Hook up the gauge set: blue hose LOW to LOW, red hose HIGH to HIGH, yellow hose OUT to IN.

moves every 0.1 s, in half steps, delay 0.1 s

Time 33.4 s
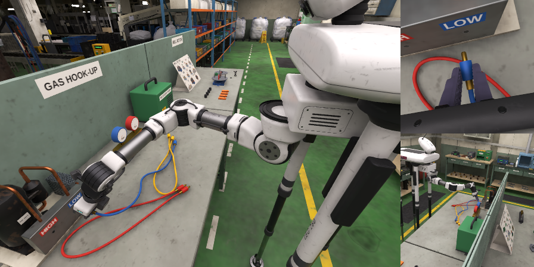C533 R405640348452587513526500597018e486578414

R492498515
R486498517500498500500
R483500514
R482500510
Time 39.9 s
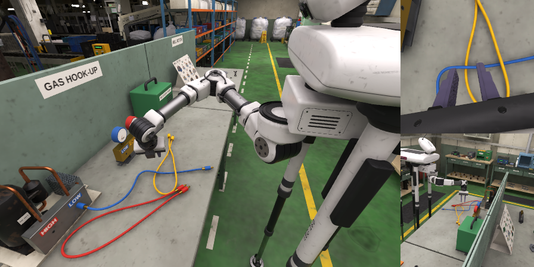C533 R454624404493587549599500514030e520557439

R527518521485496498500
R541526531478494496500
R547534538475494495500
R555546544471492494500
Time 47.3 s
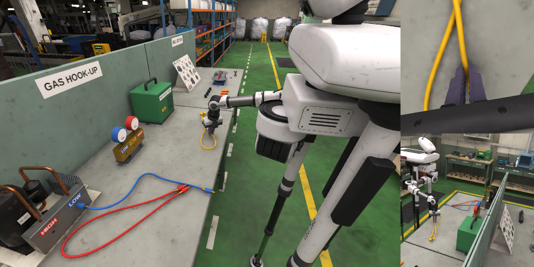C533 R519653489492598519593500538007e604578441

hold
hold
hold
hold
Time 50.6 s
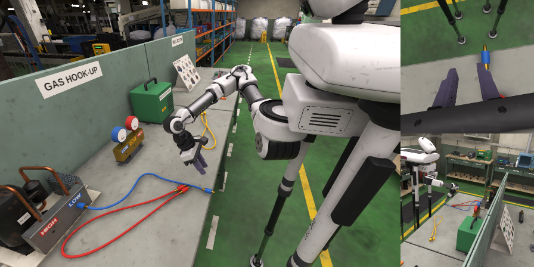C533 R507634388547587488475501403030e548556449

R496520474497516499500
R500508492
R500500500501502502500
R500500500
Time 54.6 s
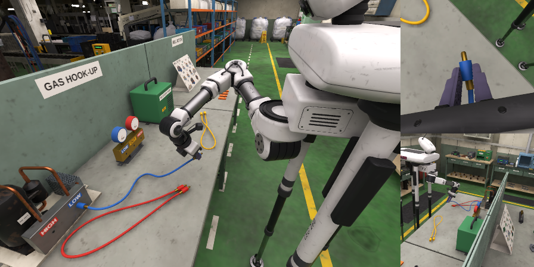C533 R499629408534587537574499432017e541549446

R450494520501440502500
R446496517500440500500
R441498514500440500500
R439500513499440503500
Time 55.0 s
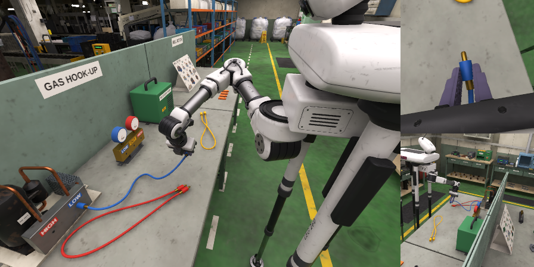C533 R488627412515586548596499471017e540548445

R436502511499440503500
R434504510500440500500
R430508509500440500500
R427510508499440503500
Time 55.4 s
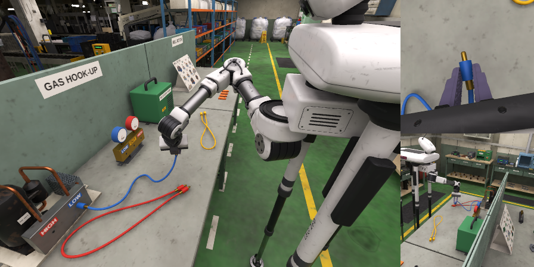C533 R474628414493586550599499515017e539547444

R425510507499440503500
R424510505499440503500
R420512506500440500500e502522508
R419516508500442500500
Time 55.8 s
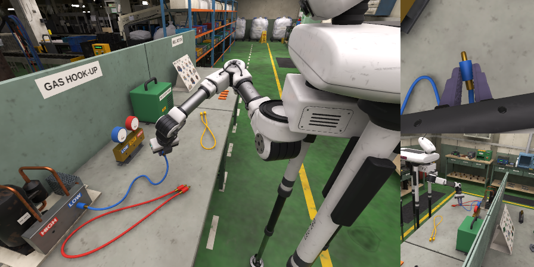C533 R457630416472587541583500556017e540549445

R415520509499442503500
R413522510499440503500
R411526511500442500500
R412530513500446500500
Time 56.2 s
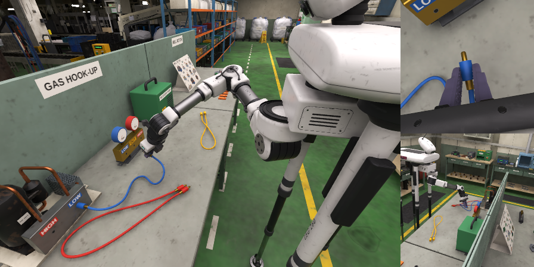C533 R439635418458587526552500586017e539555446

R426528510499458503500
R446524508499472503500
R472514504500486500500
hold
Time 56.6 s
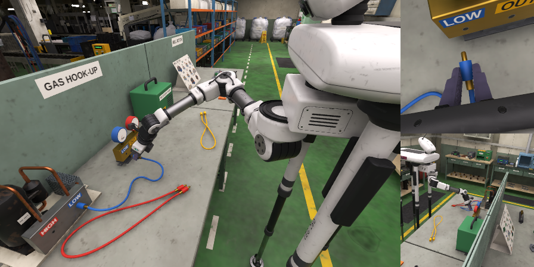C533 R425640420452587513526500596017e533561446

R500500500
R500498500498500501500
hold
hold
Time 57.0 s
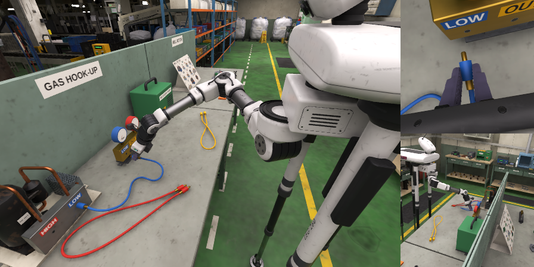C533 R424640420452587513525500597017e532561446

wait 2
R499500509
R493498519
R488498521
R484500515
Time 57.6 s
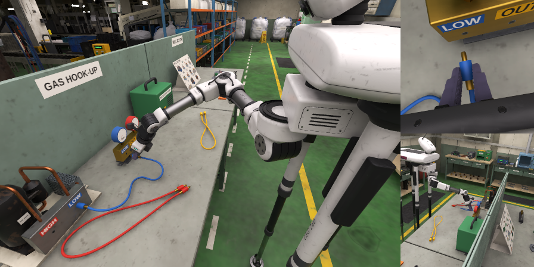C533 R424640422452587513525500597017e532561446

R482500510
R481500508
R482500503
R484500503
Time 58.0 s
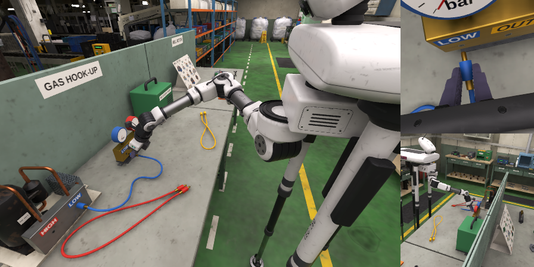C533 R420640425452587513525500597017e530562445

R485500505
R487500504
hold
hold
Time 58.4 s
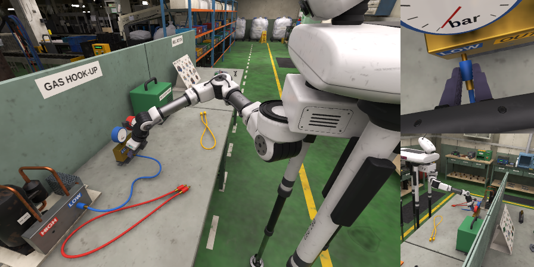C533 R417640426452587512525500597017e528563445

R496500501
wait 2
R492500502
R487500504
R483500505
R485500505
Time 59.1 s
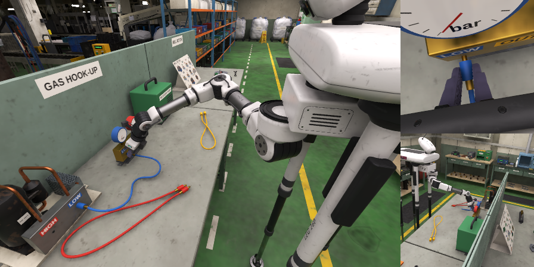C533 R416640426452587512525500597017e527563444

R483498505
R481498506
R479500506
R479500506
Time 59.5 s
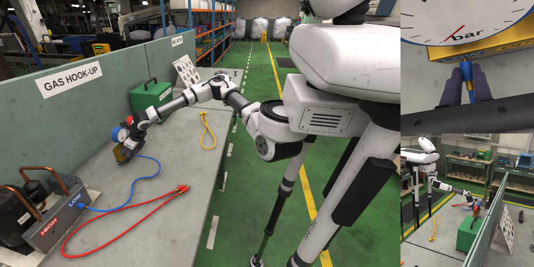C533 R415640426454588512525500597017e526564444

hold
hold
hold
R496498501
R504498499
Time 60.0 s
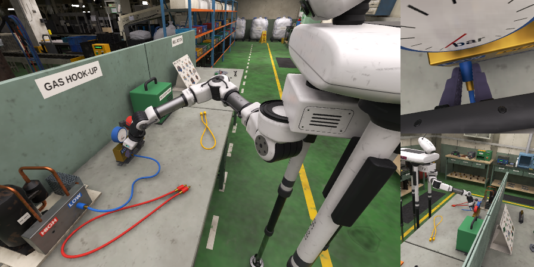C533 R414640426453588512525500597017e525564444

R506498498
hold
hold
R502498499
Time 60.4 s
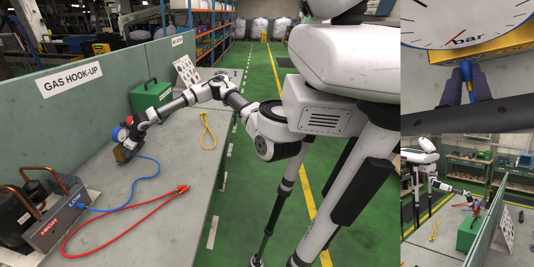C533 R414640426452587513525500597017e526564444

hold
hold
R502498499
R500500500
hold
hold
hold
R500500500500500500513
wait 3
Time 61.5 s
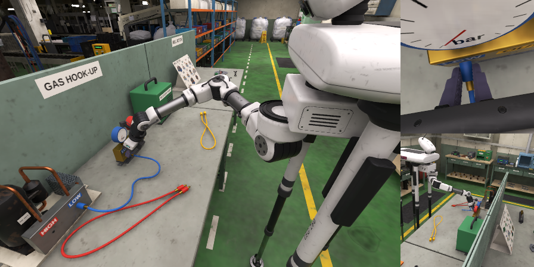C533 R414640426452587512525500597017e526564444

hold
hold
R506496498
R523480493500504500500
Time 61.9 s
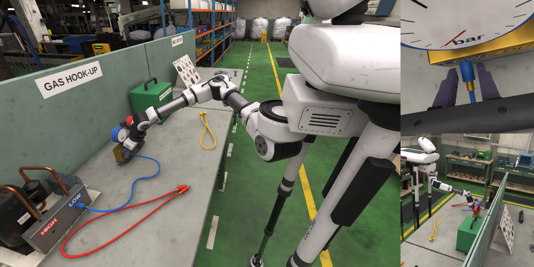C533 R414640426452587512525500597030e526563444

R541460485500510500500
R561450475500522500500
R571448466500534500500
R575458458500546500500
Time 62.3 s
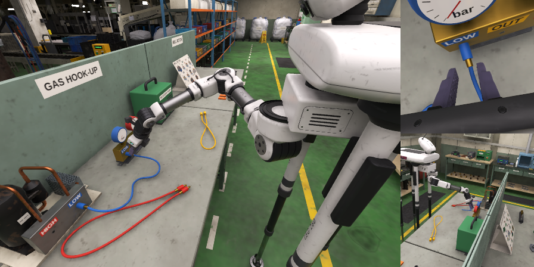C533 R424632422453587518536500593030e531557445

R572468455500554500500e501464489
R566478455499558498500e484500495
R559484455499558498500e470508492
R553490456499558498500e459498483
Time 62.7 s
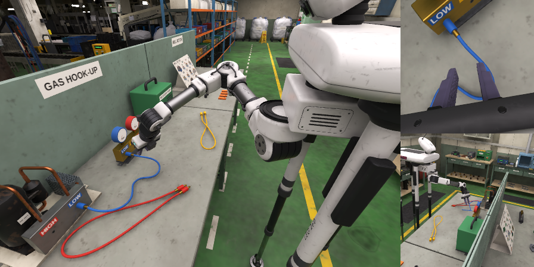C533 R439625413464587534569501572030e533550443

R552492457501558497500e453490477
R550494457501558497500
R548498460500558500500
R548500460500560500500
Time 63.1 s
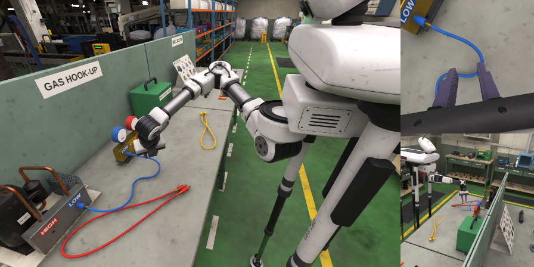C533 R450624404481587546593500537030e524549439

R548502460499558498500
R548506458499558498500e458494473
R548508460501558497500e461494474
R550512459501558497500
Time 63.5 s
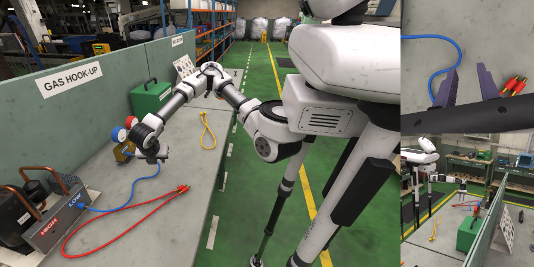C533 R462625394505587550599500490030e513548433

R552518459499558498500
R550522459500558500500
R550528459500556500500
R552536459500556500500
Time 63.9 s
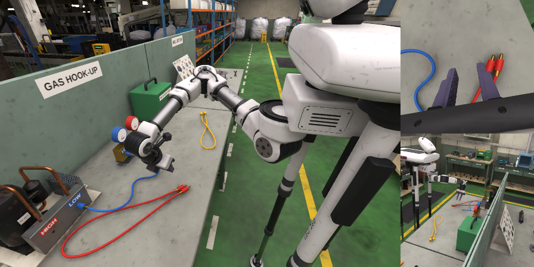C533 R471628387523587545589500454030e509551431

R551542461500552500500
R541544469500542500500
R530538476499530498500
R517522486499516498500
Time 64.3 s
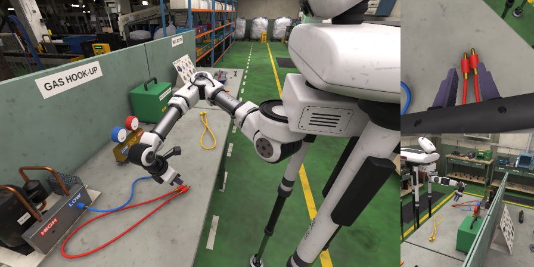C533 R481637379537586534568500427030e506557431

R505506496500506500500
R500500500
hold
R499502498498500501504
R495510489
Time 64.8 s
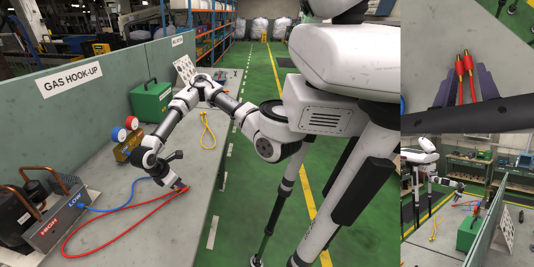C533 R482639378538586533564500424030e506559431

R492522481
R494534481
R496542487
R498542494
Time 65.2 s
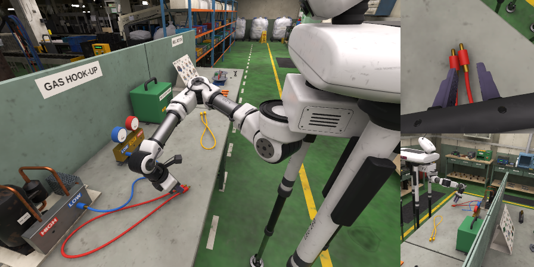C533 R481643375538587532564500423030e503562430

R499538498
R500530500
R499520503
R492510509
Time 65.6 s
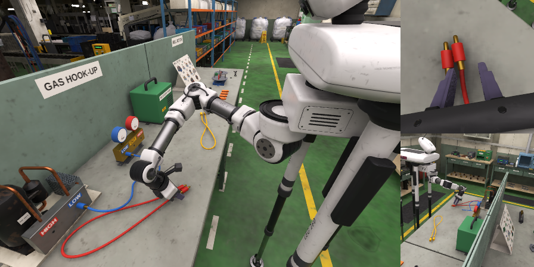C533 R481651374538587532564500423034e500567428

R486502515
R485500519
R490500514
R503500497
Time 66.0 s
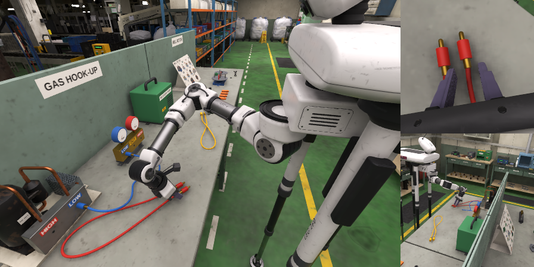C533 R479653377538587532564500423034e501567429

R516500485
R524500495
R527500513
R528500523
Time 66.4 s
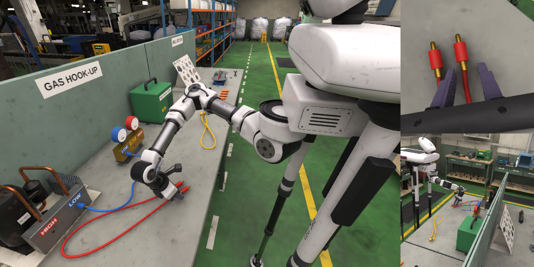C533 R481653376538587532564500424034e501567429

R525500520
R514500510
hold
hold
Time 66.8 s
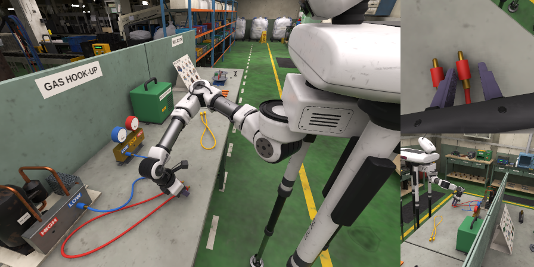C533 R486653380538587532564500423034e506566433

R500500500502500499466
hold
R500500500500500500500
hold
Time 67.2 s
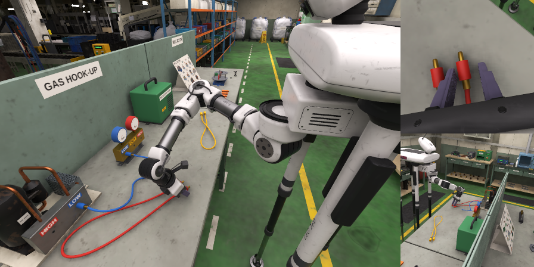C533 R486653380538587532564500423034e505566432

hold
hold
hold
hold
R499492523500492500500
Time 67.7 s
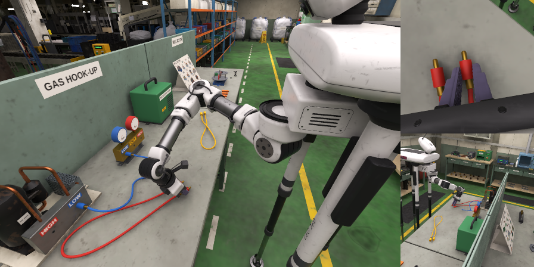C533 R486653380538587532564500423018e505566432

R496484549500482500500
R492486576500472500500
R490494595500464500500e559478534
R487498607500456500500e564474532
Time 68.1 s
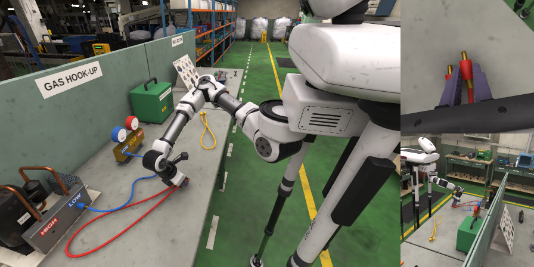C533 R485650395531587539578500437018e515561438

R486500609500448500500
R484500603500444500500
R484500597501444502500
R483500589501444502500
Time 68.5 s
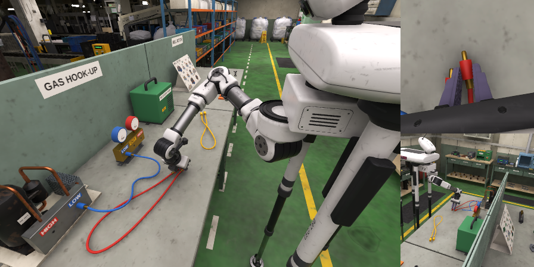C533 R482650414517587547594499467018e525555442

R486500582500444500500e573488519
R487500567500452500500e572510522
R491500551501464502500e557506514
R494500527501480502500e531500507
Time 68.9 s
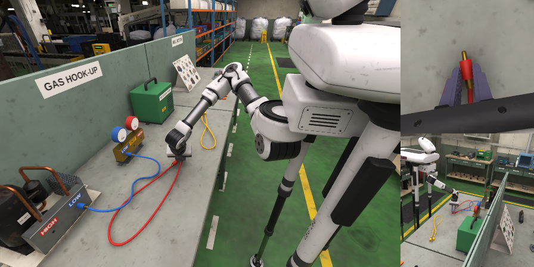C533 R479651431499587550600500504018e541552446

hold
hold
hold
hold
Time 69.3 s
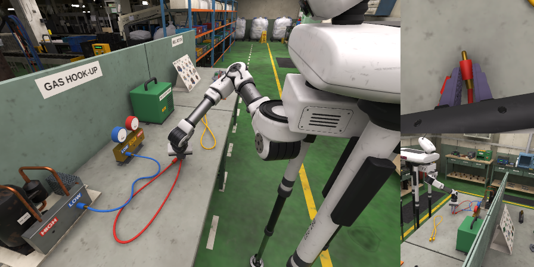C533 R478651433495587550600500509018e544552447

hold
R496500514500486500500
R489500533500472500500
R486498548500458500500e562508510
R484496555500450500500e574514511
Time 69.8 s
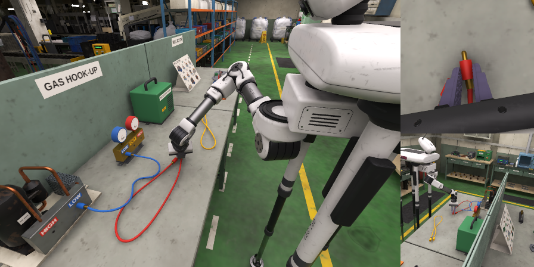C533 R477651436490587549598500519018e547551447

R480496558500446500500e573500505
R478496559501444502500e567500500
R478496559501442502500e567510500
R478494559498442501500e551500497
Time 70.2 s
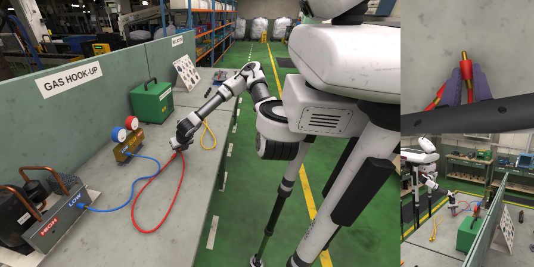C533 R473650448473587542584500555018e562553449

R478490557498444501500e536492495
R475488556500444500500e529500497
R474484552500444500500e514500498
R472478544501446502500
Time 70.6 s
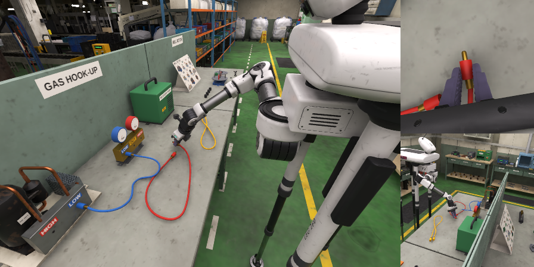C533 R468648460458587527554500584018e571553448

R460460519503458501500
R448446489503474501500
R431456467500488500500
R416478459
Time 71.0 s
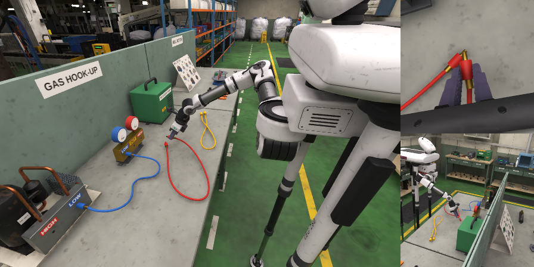C533 R460640464452586514527500596018e569550448

R406498460
R410510465
R427512474
R447510483
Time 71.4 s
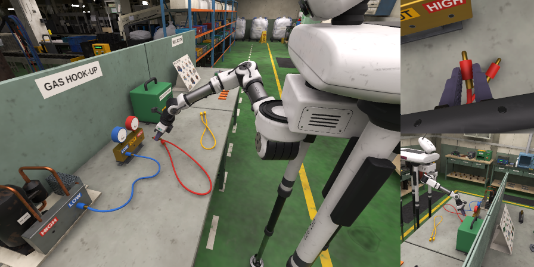C533 R441639456452587512525500597018e552552448

R470508490
hold
hold
hold
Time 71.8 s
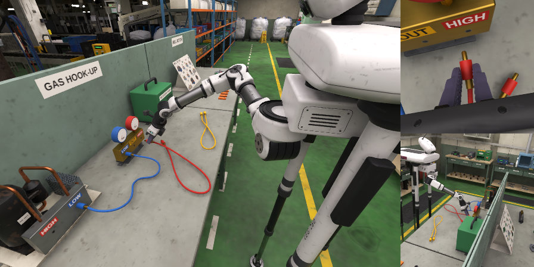C533 R433640454451587512525500597018e545554448

hold
R497498511502498499500
R494496521500496500500
R488496521
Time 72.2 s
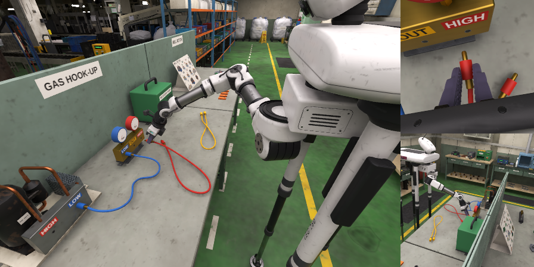C533 R433640455451586513525500597018e545554448

R484498515500498500500
R480498510
R479498506
R483500505
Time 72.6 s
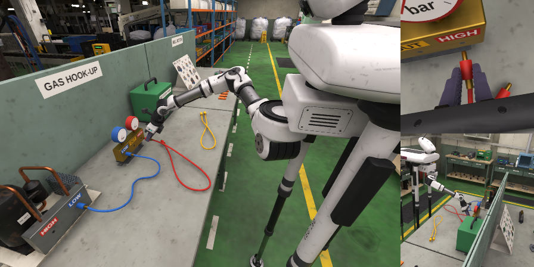C533 R430640458451587512523500597018e543557448

R485500505
R486500502
R486500502
hold
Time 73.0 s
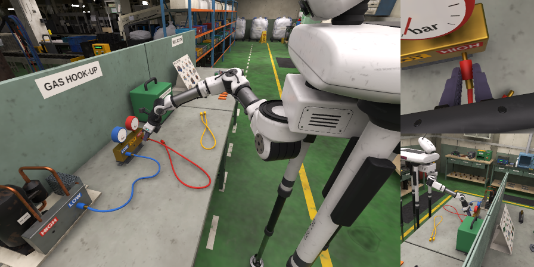C533 R427640459452587512523500597018e540558448

hold
hold
R490500503
R485500505
R483500505
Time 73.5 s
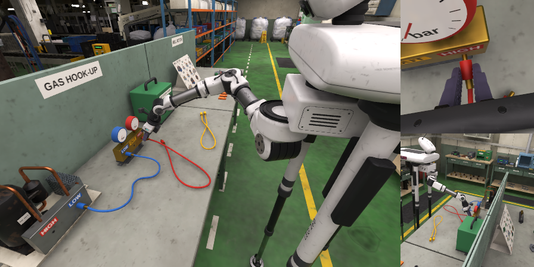C533 R426640459452587512523500597018e539559448

R483500505
R480500504
R478500505
R476500505
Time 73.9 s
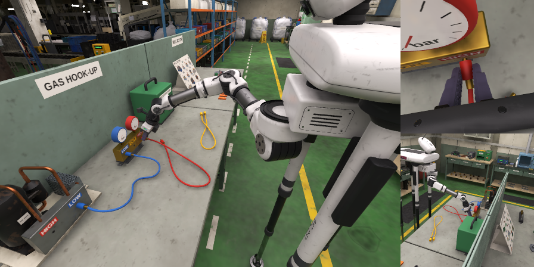C533 R424640460453587511523500597018e537560447

R483500505
hold
hold
R492498502
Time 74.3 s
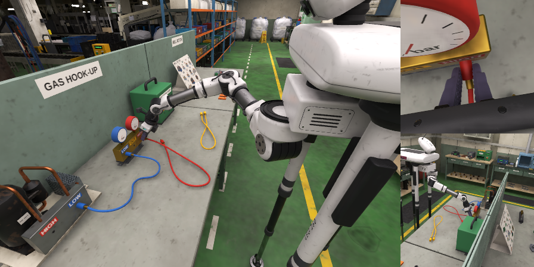C533 R424640460453588511524500597018e536560447

R502498499
R504498499
hold
R503498497
